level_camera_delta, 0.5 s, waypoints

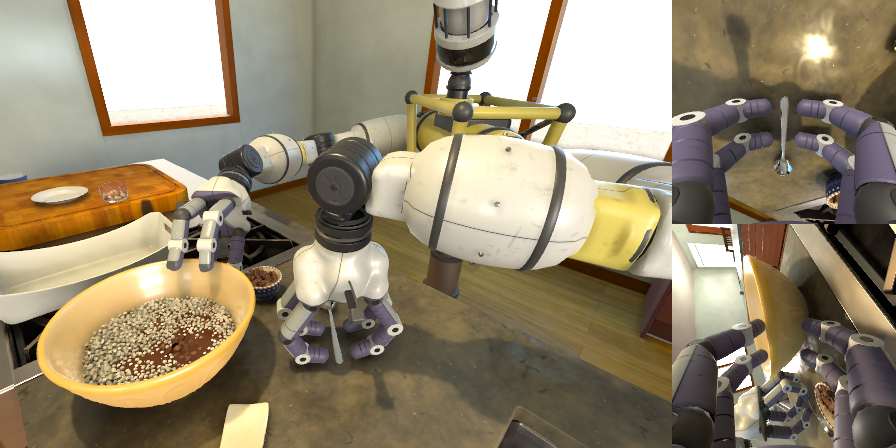R -252 366 536, -3 38 -92, 5 92 38, 59, tips 29 -43 235, 29 42 235, -29 42 235, -29 -43 234. L 13 465 461, -1 100 10, -98 0 -17, 36, tips 29 31 211, 29 -30 211, -29 -30 211, -29 31 210. Camera 466, 1 43 90, 100 -3 0

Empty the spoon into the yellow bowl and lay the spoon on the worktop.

R502478521500500500505t500498500i500503500m500503500r500498500 L500474501499500502508t500504500i500495500m500496500r500505500
